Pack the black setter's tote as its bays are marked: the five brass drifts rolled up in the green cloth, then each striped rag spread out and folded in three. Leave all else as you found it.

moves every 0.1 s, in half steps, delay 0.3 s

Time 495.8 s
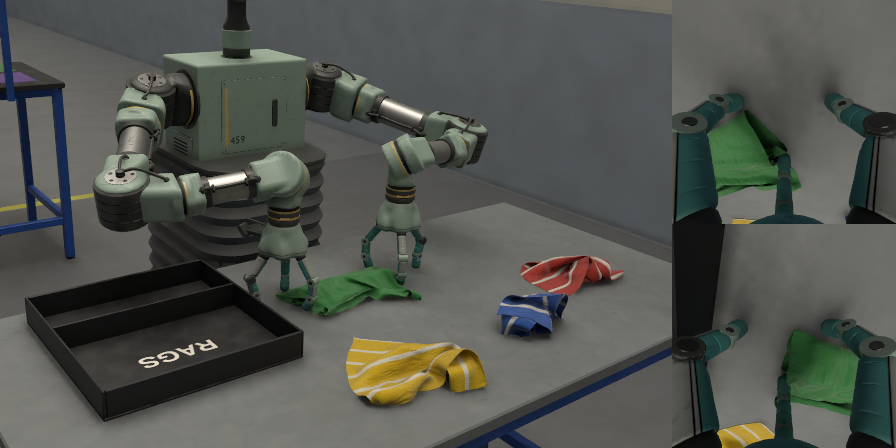C520 R480664588500600500587500550091t500447646i547527646m453527646e412610569 L535663627500600500581500559099t500558647i549472646m450472646e574608686

R513500509500492500500t500497500i502502500m498502500 L482500491i500501500m500498500
R513500509i502502501 L482500491
R513500509500494500500 L482500491
R515500507500492500500i500501501 L482500491m500498500
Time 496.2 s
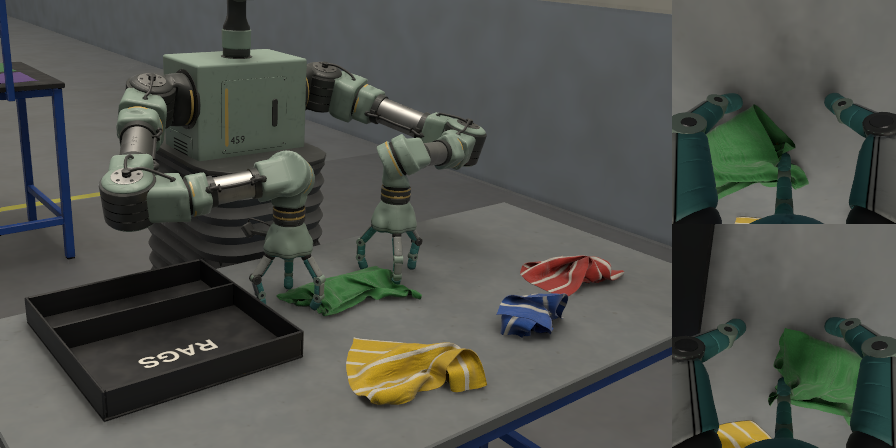C520 R482664589500600500585499553097t500445646i550529646m450529646e415610569 L533663625500600499580500559099t500558647i550470647m450472647e573609683

R515500507 L484500492
R513500506497494501500i498500500m501500500 L485500493
R508500505497496501500 L489500495i499500500
R505500503i497500500
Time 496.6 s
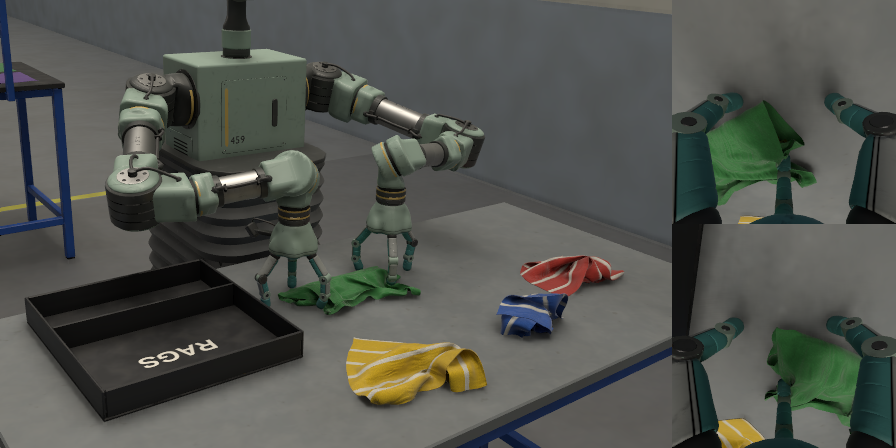C520 R484664590500600501583499556101t500443646i552530647m449530646e417610569 L530663623500600499580500559099t500558647i550471646m450471647e571609680

Rm501500501 L496500499
Ri497500501m502500501
Rm502499501
Ri497500500
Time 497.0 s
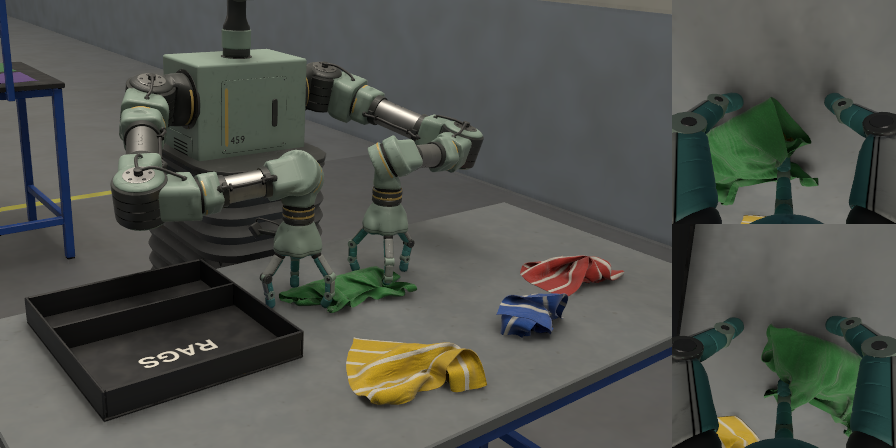C520 R486664591500600501581500559100t500443646i551529647m449529646e419610569 L529663622500600499581500559099t500558647i550471646m450471647e570609679

hold
Ri496500500
Lm499499500
L499502502
Rt500502500i497498500 Lt500498500i497501500m502501500
R499502502t500510500i491494500m509495499 L497504501t500489500i490506500m509505500
R501502503t500511500i490493500 Lt500489500i489506500m510506500
Rt500509500i490493500m510494499 L496502499t500490499i489506500m510506500
R502502501t500510500i490494500m511494500 L496504499i489506500m510506500
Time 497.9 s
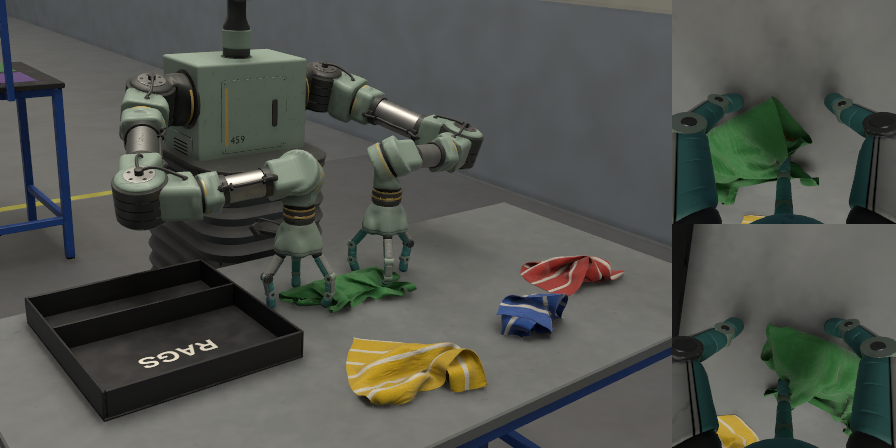C520 R486663591501600500581500559097t500444646i548529647m450529647e420610569 L528663622500600499581500559098t500557647i549472646m450471647e570609678

R502502501t500511500i489494500m510494500 L496504499t500489500i490506500m511506500
R503502502t500511500i489494500m510494500 L496504499t500489500i490506500
Rt500511500i490494500m510494500 L494504501t500489500i496501500m511505500
R502502504t500511500i490494500m510494500 L494504501t500488500i499498500m501498500
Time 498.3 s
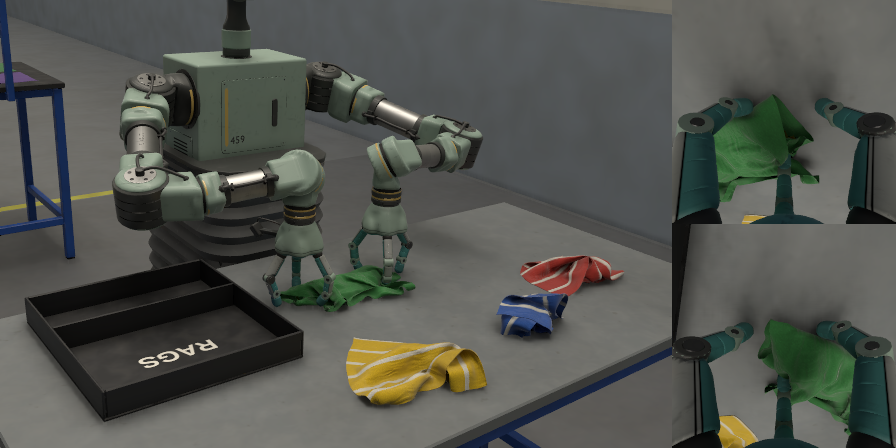C520 R487664591500600501581499559076t500455646i541523646m461523646e420610570 L528663622500600499581500559078t500546646i540477646m457476647e570609678

Rt500504500i490495500m509495500 L494504501t500497499i493501499m507501499
R502502504t500504500i496498500m504498500 L494504501t500489496i479510495m521509495
Rt500502500i496498500m505498500 L493504500t500481492i466517488m534517489
R501504503t500503500i495498500 L494504498t500478490i463519484m538519485
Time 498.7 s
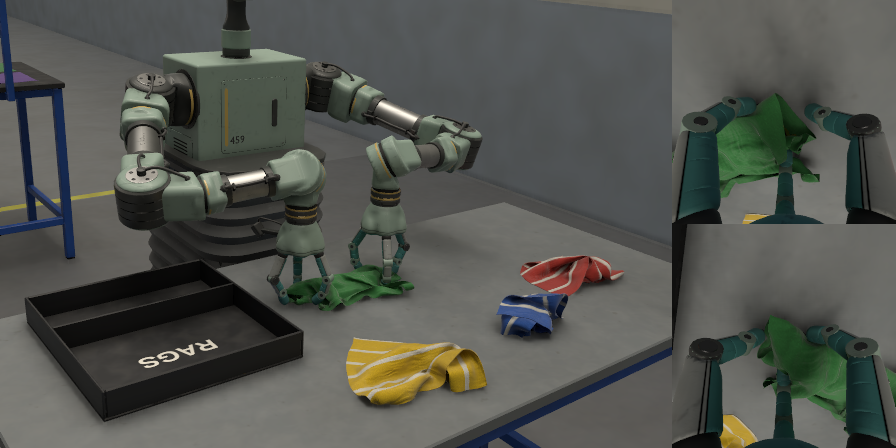C520 R488663592500600500581500559047t500471646i529516646m471516647e421610570 L528663621500600499580501559065t500531646i540480647m458479647e570609677

R502504504i495499500 Lt500484493i463516484m539516485
R502504504t500502500i496499499m504499499 L497502501t500492497i464512485m540513485
R502502504t500511496i485493494m516492494 Li464510487m539511486
R502502504t500518492i475488488m525488488 L497504501t500498501i469507490m534508490
